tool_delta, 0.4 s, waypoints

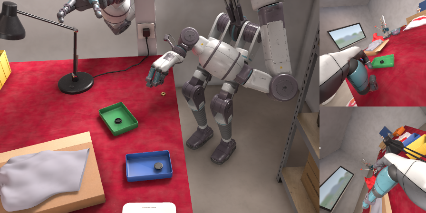R -312 567 1245, -1 10 -99, -100 1 1, 119, tips 21 -14 152, 30 130 154, 6 130 154. L -51 894 1232, -36 91 -22, 47 38 80, 13, tips 24 -35 133, 26 -82 135, 8 -54 92. Camera 984, -2 63 78, 100 3 0

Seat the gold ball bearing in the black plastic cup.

R500501500t500500500i500500500m500500500 L473579519456483519499t500500500i500499500m500500500
